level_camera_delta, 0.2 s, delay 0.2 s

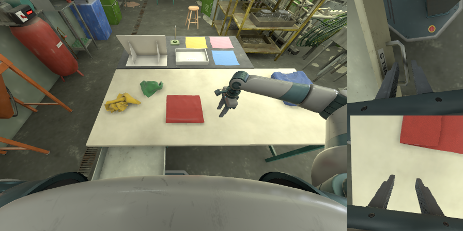R 306 632 423, 0 100 0, -1 0 100, 50. L -271 812 -132, -1 97 26, 0 26 -97, 30. Base. Head 0 58. Camera 1559, 0 85 53, 100 0 0

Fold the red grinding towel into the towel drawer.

R500500500500500500500 L512431502518500500500 B500500500
